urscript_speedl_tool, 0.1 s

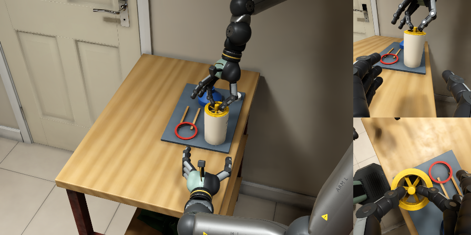R 120 855 1052, -26 91 -33, -79 0 61, 17, tips 0 -20 144, 23 78 145, 0 15 145, -23 79 145. L 80 913 860, 17 9 98, 99 -1 -17, 103, tips 0 61 144, 23 -59 147, 0 -59 147, -23 -59 147. Base. Camera 1019, -1 66 75, 100 1 0

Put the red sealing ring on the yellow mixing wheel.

speedl(in_tool([0.018, 0.002, -0.044, 0.00, 0.00, 0.00]), a=5) # right
rq_move(212) # right
set_thumb([0.000, 0.000, 0.000]) # right
set_index([0.000, 0.068, -0.041]) # right
set_middle([0.000, 0.011, 0.005]) # right
set_ring([0.000, 0.063, -0.036]) # right
speedl(in_tool([0.000, 0.000, 0.000, 0.00, 0.00, 0.00]), a=5) # left
rq_move(49) # left
set_thumb([0.000, 0.000, 0.000]) # left
set_index([0.000, 0.000, 0.000]) # left
set_middle([0.000, 0.000, 0.000]) # left
set_ring([0.000, 0.000, 0.000]) # left
set_base([0.000, 0.000, 0.00])
